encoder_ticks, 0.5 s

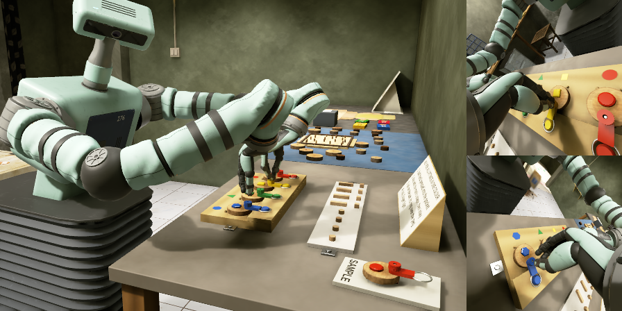R joints 89 41 -31 68 153 -137 -19, 600 -125 869, 0 0 -100, -50 87 0, 4, tips 12 31 104, 20 47 105, 5 48 106. L joints 103 35 -57 57 157 -120 -41, 601 45 852, 0 1 -100, 64 77 0, 0, tips 14 -35 104, 20 -41 105, 6 -39 104. Torso joints 90. Base. Camera 852 -847 1118, -36 91 -23, 93 37 1
3062,2509,1694,2821,3789,487,1830,4,12,31,104,20,47,105,5,48,106,3214,2451,1397,2697,3838,680,1585,0,14,-35,104,20,-41,105,6,-39,104,90,0,0,2048

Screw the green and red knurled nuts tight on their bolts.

3059,2509,1695,2823,3788,489,1830,5,12,30,104,20,47,105,5,47,105,3214,2453,1399,2700,3839,679,1583,0,13,-42,102,19,-37,103,5,-38,103,91,0,0,2048
